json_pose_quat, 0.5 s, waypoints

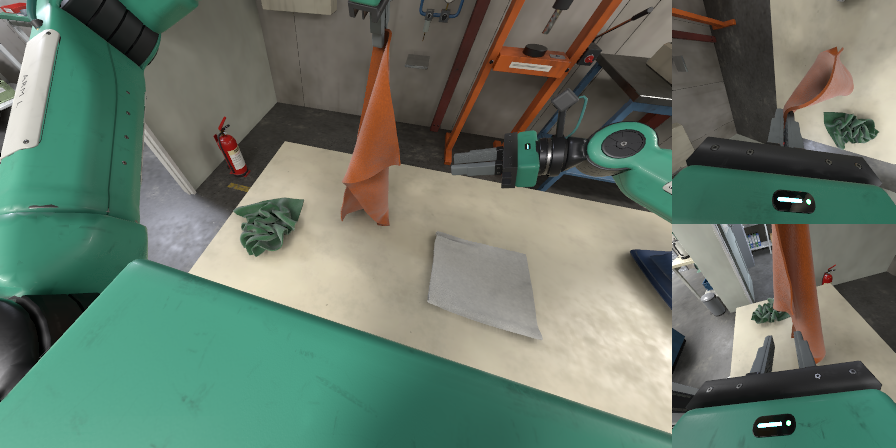R 558 -115 1181, 12 89 -43, 99 -13 0, 30. L 638 97 1356, 47 -5 -88, -85 21 -47, 3. Base. Head 17 54. Camera 125 20 1491, 55 17 -82, 30 -95 0
{"right": {"position": [0.558, -0.115, 1.181], "rotation": [0.350, -0.635, -0.559, -0.401], "gripper": 0.030}, "left": {"position": [0.638, 0.097, 1.356], "rotation": [0.175, -0.603, 0.759, -0.173], "gripper": 0.003}, "base": [0.000, 0.000, 0.000], "head": [0.302, 0.951]}

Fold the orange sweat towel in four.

{"right": {"position": [0.577, -0.077, 1.166]}, "left": {"position": [0.639, 0.096, 1.356], "rotation": [0.174, -0.603, 0.759, -0.173]}, "base": [0.000, 0.001, 0.000]}
